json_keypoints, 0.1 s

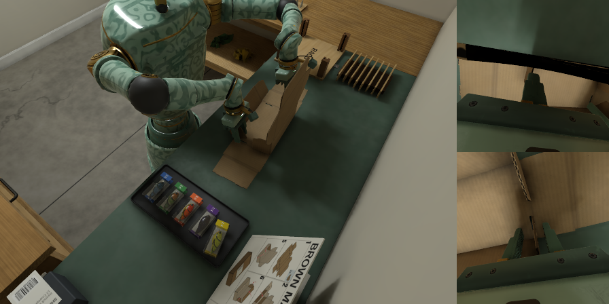R 475 -45 35, 22 2 -97, 12 -99 1, 38. L 526 192 85, 26 -8 -96, 6 -99 10, 0. Base. Camera 817 -555 817, -35 45 -82, 79 62 0
{"right": {"points": [448.8, -47.7, 152.2, 471.9, -16.6, 34.9, 478.8, -74.2, 35.4]}, "left": {"points": [494.6, 201.8, 200.4, 526.8, 182.1, 86.0, 525.6, 201.9, 84.0]}, "base": [0.0, 0.0, 0.000]}

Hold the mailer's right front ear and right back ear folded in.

{"right": {"points": [450.2, -48.2, 151.7, 473.0, -16.7, 34.5, 479.9, -74.3, 34.7]}, "left": {"points": [497.1, 202.1, 194.0, 529.0, 182.4, 79.6, 527.8, 202.6, 77.6]}, "base": [0.0, 0.1, 0.000]}
